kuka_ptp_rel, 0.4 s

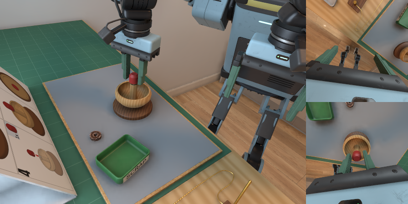R joints -31 125 66 105 105 -86 -135, 500 -309 114, 0 0 -100, 2 -100 0, 36. L joints 136 9 -87 82 -75 97 -106, 502 -10 176, 0 0 -100, 0 -100 0, 110. Torso joints 367. Base. Camera 908 -41 426, -70 -35 -63, -51 86 9

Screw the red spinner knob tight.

R: PTP_REL {A1 0.03, A2 0.12, A3 -0.01, A4 -0.15, A5 0.11, A6 -0.03, A7 -0.28}
R: GRIP(1.9)
